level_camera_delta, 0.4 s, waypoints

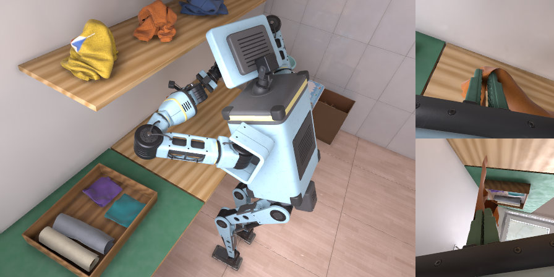R 11 847 1179, -68 56 -48, 73 43 -53, 2. L -101 814 1055, -61 64 47, 48 -17 86, 11. Base. Camera 1149, 7 69 72, 99 -10 0

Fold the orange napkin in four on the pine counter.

R504487504512500502498 L500501499500500500495 B500500500
